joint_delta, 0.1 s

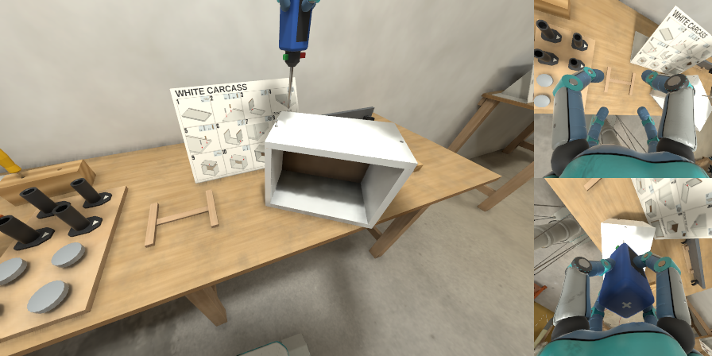R joints 87 41 -61 73 91 -103 121, 540 -174 443, 0 1 -100, 33 -94 -1, 34, tips 0 -23 121, 27 0 122, 0 25 122, -21 0 121. L joints 91 86 -95 127 -109 45 47, 469 279 385, 52 -24 -82, 75 -33 57, 70, tips 0 41 123, 42 0 123, 0 -42 123, -41 0 123. Torso joints 625. Base. Head -15 42. Camera 158 -21 426, 72 -19 -67, -26 -97 0

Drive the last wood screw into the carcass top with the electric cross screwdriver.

R500491498494494506501486t500538470i451500454m500452454r545500454 L500501500501500500500501t500500500i500500500m500500500r500500500 B500500500 E501500
